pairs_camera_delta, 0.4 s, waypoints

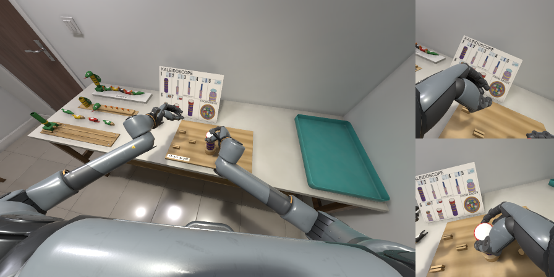R 15 -12 686, -62 12 77, 57 -61 56, 25, tips 19 18 123, 26 74 125, 6 45 63, -14 43 56. L -134 -114 672, 77 11 63, 34 76 -55, 16, tips 17 -31 124, 25 -64 125, 6 -63 124, -13 -40 66. Base. Head 5 54. Camera 706, 0 -59 -81

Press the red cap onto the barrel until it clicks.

R: position x=+0 y=+8 z=+11 rotation rx=-0.9 ry=+0.8 rz=+0.0 grip=-15 thumb thumb_x=+1 thumb_y=+33 thumb_z=-10 index index_x=-3 index_y=-33 index_z=-12 ring ring_x=+0 ring_y=+0 ring_z=+0 | L: position x=+0 y=-1 z=+2 rotation rx=-0.1 ry=+0.0 rz=+0.0 grip=-1 thumb thumb_x=+0 thumb_y=+0 thumb_z=+0 index index_x=+0 index_y=+0 index_z=+0 middle middle_x=+0 middle_y=+0 middle_z=+0 ring ring_x=+0 ring_y=+0 ring_z=+0 | base forward=+0 left=+0 turn_left=+0.0
